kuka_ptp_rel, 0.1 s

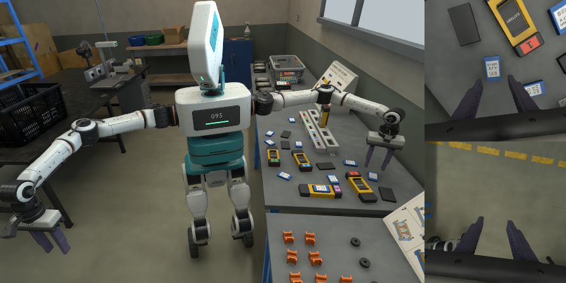R joints 109 64 -119 51 -76 86 -1, 479 -612 920, 0 0 -100, -26 -96 0, 51. L joints 76 95 -82 65 -86 85 -66, 293 717 873, 0 0 -100, -59 -81 0, 56. Torso joints 327. Base. Camera 1026 -138 1595, -84 11 -53, 16 98 -6

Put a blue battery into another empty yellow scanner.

R: PTP_REL {A1 -0.06, A2 -0.07, A3 0.00, A4 -0.10, A5 0.03, A6 -0.01, A7 -0.03}
L: PTP_REL {A1 -0.02, A2 -0.70, A3 0.24, A4 -0.28, A5 -0.22, A6 0.15, A7 0.43}
